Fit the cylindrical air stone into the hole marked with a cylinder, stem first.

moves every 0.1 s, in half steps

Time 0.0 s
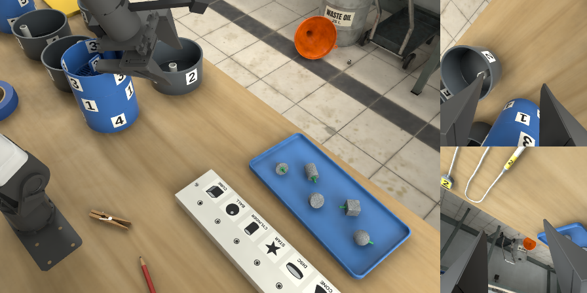C551 R579607264528590533405530499075 L481602378528595517480523405075

L500500500500500500461
L507498495500506500500
L519496489502516501500
L531494482504526502500
L541490476505536503500
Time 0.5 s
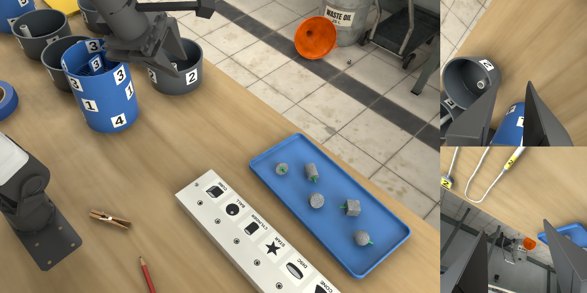C551 R579607264528590533405530499075 L485602375529594514468524408036

L547490472506540501500
L549492473506542501500
L546494474506542501500
L544494475506542501500
L543494476506540501500
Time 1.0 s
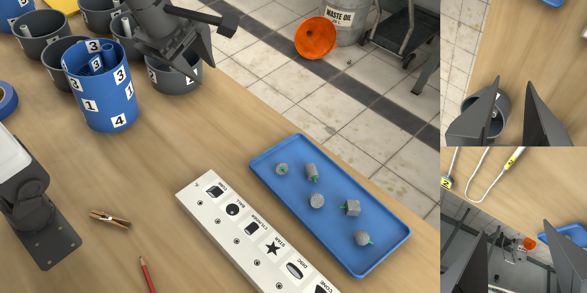C551 R579607264528590533405530499075 L496600368533594509438528427036

L542496478507540499500
L544498479507542499500
L542498478507542499500
L540498482507542499500
L538500481505542498500
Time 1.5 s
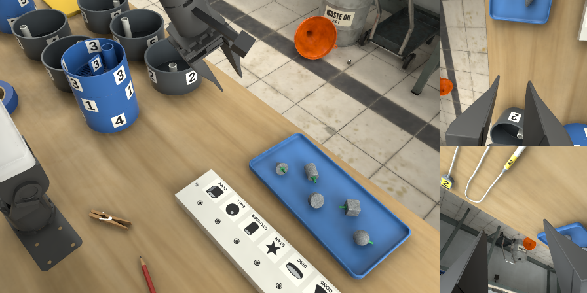C551 R579607264528590533405530499075 L505599364535594503418532452036

L537502483506542496500
L536502482508542497500
L535502484508542497500
L534502485509542495500
L533504487507542495500
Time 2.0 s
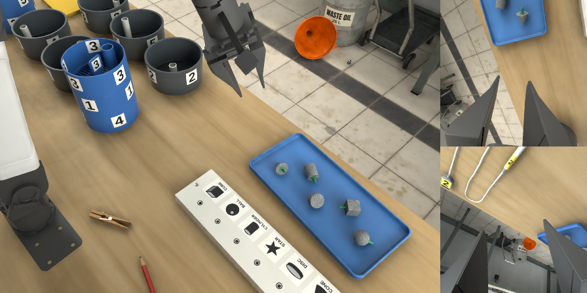C551 R579607264528590533405530499075 L514600359538593496408537490036

L531504486507542495500
L531504486509542495500
L529504485509542495500
L529504487508542493500
L527506491508540493500
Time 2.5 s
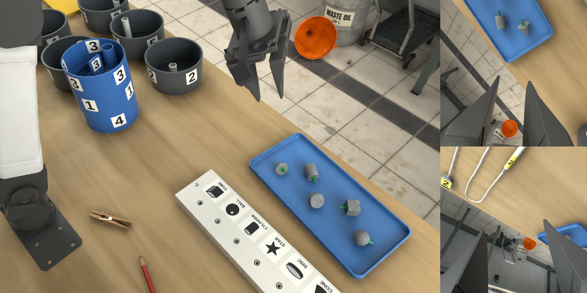C551 R579607264528590533405530499075 L521601356539591488412541525036

L524508492508540493500
L525508490510540494500
L523508489508540493500
L522508491508540493500
L521508493509540491500
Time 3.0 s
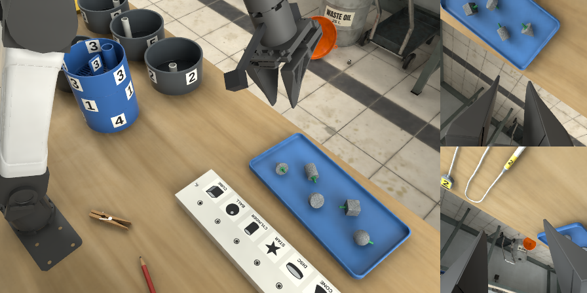C551 R579607264528590533405530499075 L526602354540590482429543556036

L521508493509542491500
L514506494506532492500
hold
hold
L504502497500504500500
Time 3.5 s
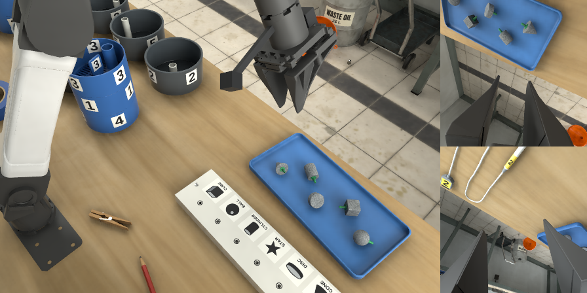C551 R579607264528590533405530499075 L528603354540589478442543569036

L509504495504518497500
L513506495506530492500
L516508494508538488500
L516508494508540488500
L516510494508540488500
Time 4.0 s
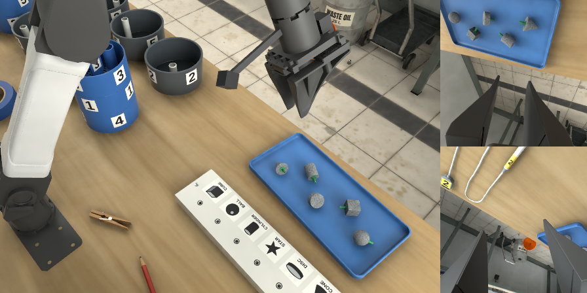C551 R579607264528590533405530499075 L531604353540587473466542584036

L514510494508540488500
L512510493509540487500
L514510494509540487500
L512510495509538487500
L511510496509538487500
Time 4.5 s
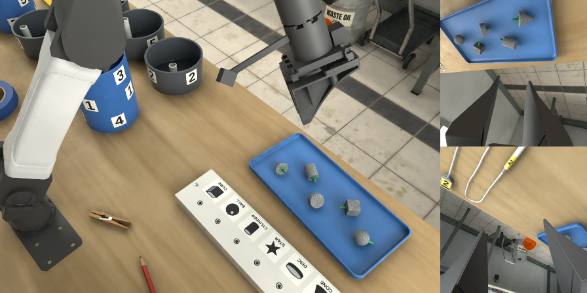C551 R579607264528590533405530499075 L534607351540585466501537593036

L509510495510540485500
L512512495508540484500
L510512494508538484500
L509514495507538486500
L508514497508538484500
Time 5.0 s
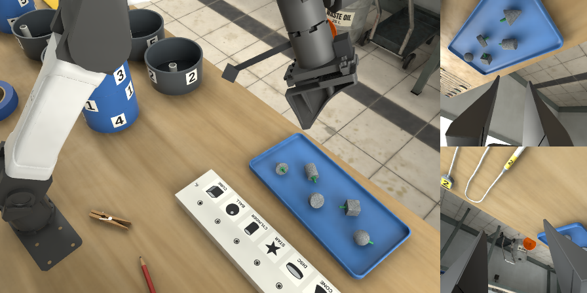C551 R579607264528590533405530499075 L536609351539583459536527589036

L506514496508538484500
L505514494508538484500
L505512494506538483500
L505514494506538483500
L504514493507538481500
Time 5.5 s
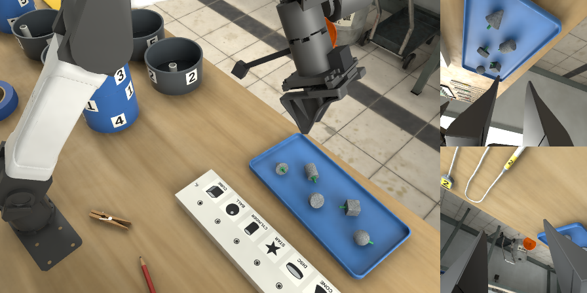C551 R579607264528590533405530499075 L537611350537580453566513574036

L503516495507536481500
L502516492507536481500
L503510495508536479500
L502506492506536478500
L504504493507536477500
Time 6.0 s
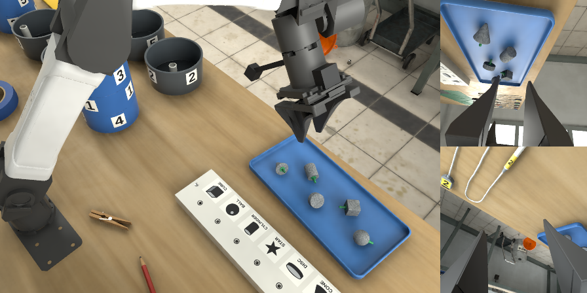C551 R579607264528590533405530499075 L538615349534577446586497550036

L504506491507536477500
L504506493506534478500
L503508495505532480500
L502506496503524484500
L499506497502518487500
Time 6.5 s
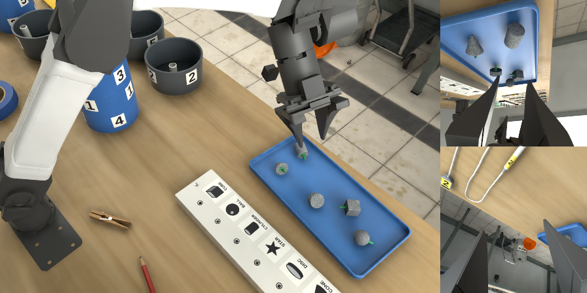C551 R579607264528590533405530499075 L539617348532574441594480526036

hold
hold
hold
L490500520495494502497
L481506535490486506497
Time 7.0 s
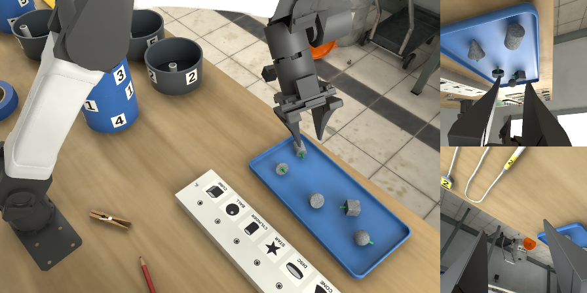C551 R579607264528590533405530499075 L537618350532573440594480526033

L482522540488480510500
L490540531488482510500
L495554520491488509500
L497558510
L501548503
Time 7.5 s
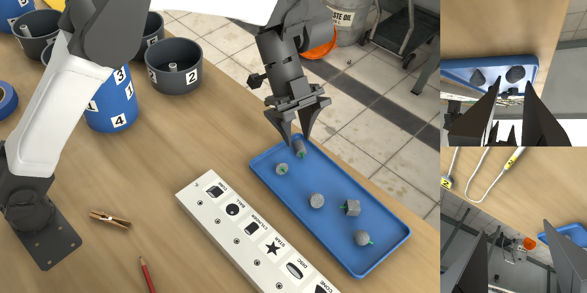C551 R579607264528590533405530499075 L536628355534571439592488537033

L503532499
L501518503498500499500
hold
hold
hold
L499508497499500502467
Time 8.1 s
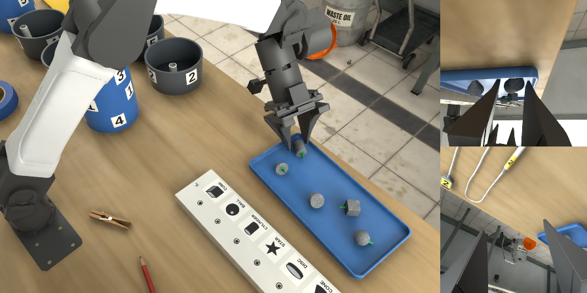C551 R579607264528590533405530499075 L536630356535571439592487537033

hold
L497508501
hold
L497506496
L496490494501502503500
L491474491505502503500
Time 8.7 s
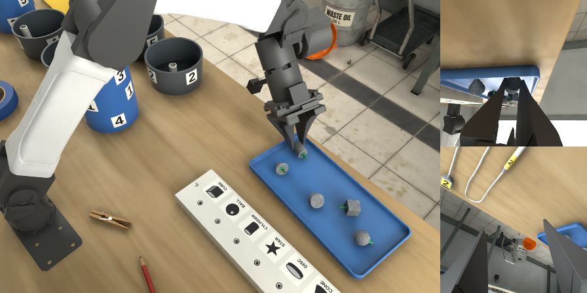C551 R579607264528590533405530499075 L535629355533572439592488536019

L489462486517504502500
L490458484529508501500
L487460476536510500500
L483466472538510501500
L475470465538510503500
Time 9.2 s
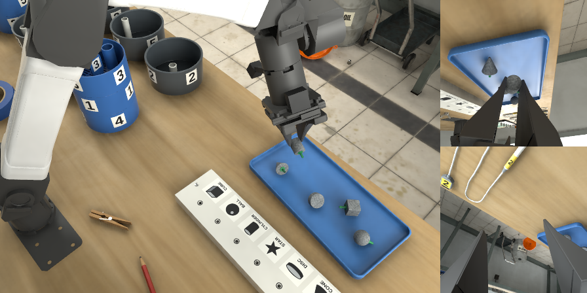C551 R579607264528590533405530499075 L532621349529586457595481526019

L474472463540512504500
L471474459541512502500
L470474456539510501500
L469476454539510501500
L469476454539510501500
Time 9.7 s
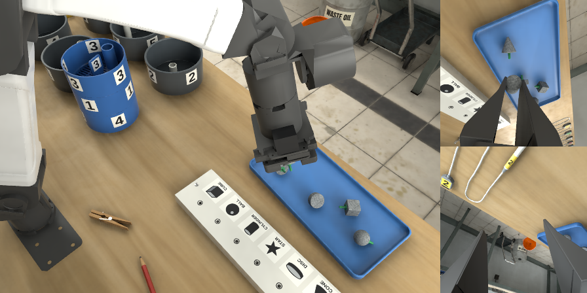C551 R579607264528590533405530499075 L525615339525596486597476508019

L466480450540510504500
L467482448540510504500
L467486448538510503500
L465488449539510501500
L466488452538510503500
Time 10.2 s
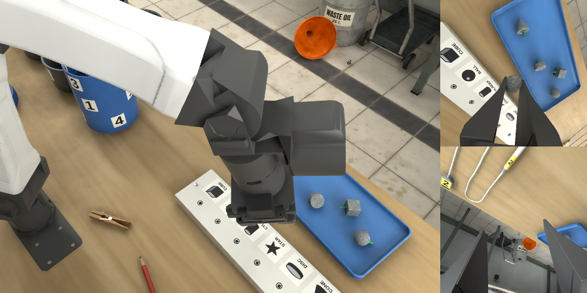C551 R579607264528590533405530499075 L517612326523596517597478492019

L467490455540510504500
L470492456540510504500
L470498456540510504500
L472504462540510504500
L473506464540510504500
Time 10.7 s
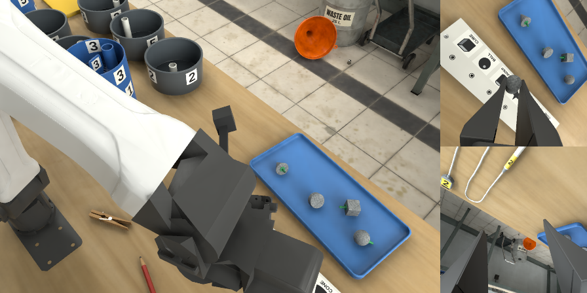C551 R579607264528590533405530499075 L511610316524587543596484478019

L476506468540510504500
L480506472540510504500
L486508478538510503500
L491510482535510501500
L495512488529508501500
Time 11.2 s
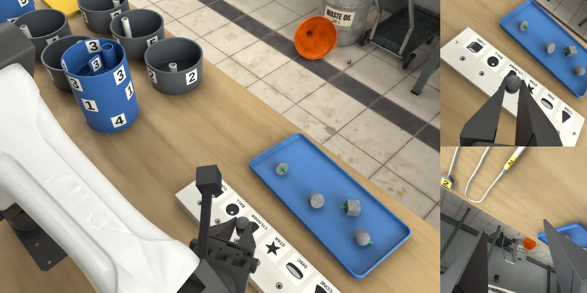C551 R579607264528590533405530499075 L507613310527569567594496466019

L496514494522506500500
hold
hold
hold
L497510505502500510500
L497520512500500518500
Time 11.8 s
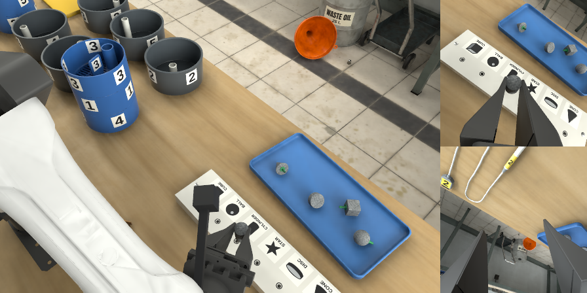C551 R579607264528590533405530499075 L506615309528564572593501464019

L494526513500500518500
L496524513500500513500
L496520509
L497514505
hold
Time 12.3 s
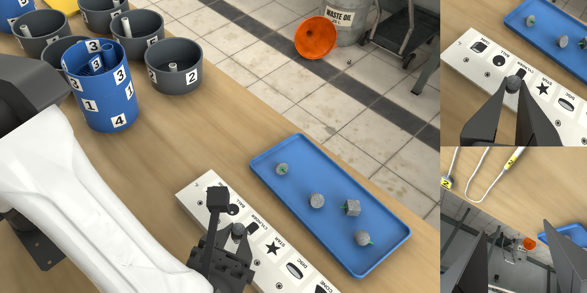C551 R579607264528590533405530499075 L505620311522566572593509463019

hold
hold
L498506499
L497508496
L498510499
L498508499
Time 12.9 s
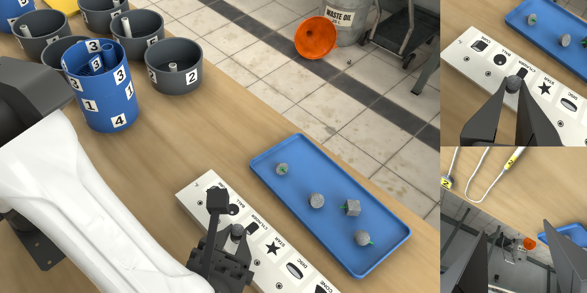C551 R579607264528590533405530499075 L505621311522566572593510463019

L500510500
L500510500
L499512497
L496514498
L498516499
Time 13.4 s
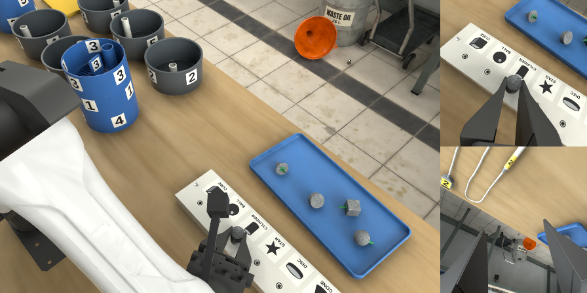C551 R579607264528590533405530499075 L505623311522566572593510463019

L498516499
L500512500
hold
hold
L497508496500502500521
L498508499
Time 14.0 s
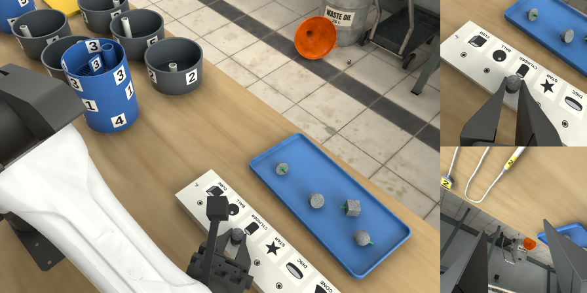C551 R579607264528590533405530499075 L505624311523565572592509463023

hold
L499506497499500502500
L499496497
L499476497
L498450490
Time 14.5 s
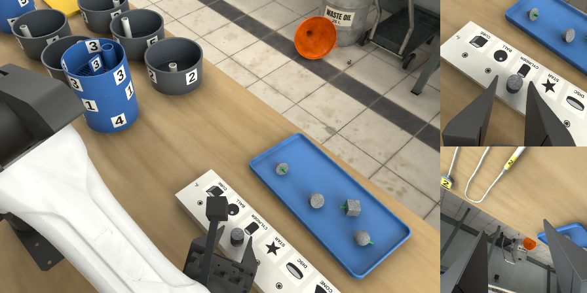C551 R579607264528590533405530499075 L505624311522565572592510463040

L495426482
L492420471
L488432465
L489456472
L492478485
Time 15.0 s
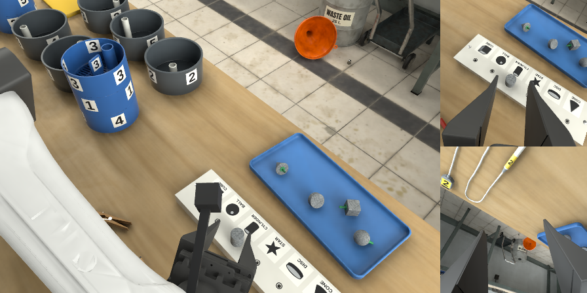C551 R579607264528590533405530499075 L503607305522565572592510463040

hold
L499498497
hold
hold
hold
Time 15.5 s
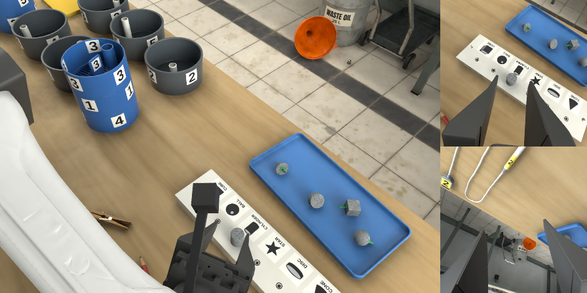C551 R579607264528590533405530499075 L502607305522565572592510463040

hold
hold
hold
hold
hold
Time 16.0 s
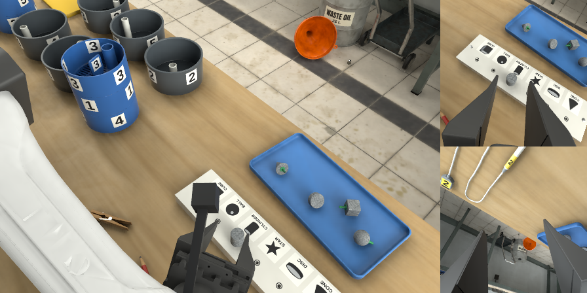C551 R579607264528590533405530499075 L502607305522565572592510463040

done
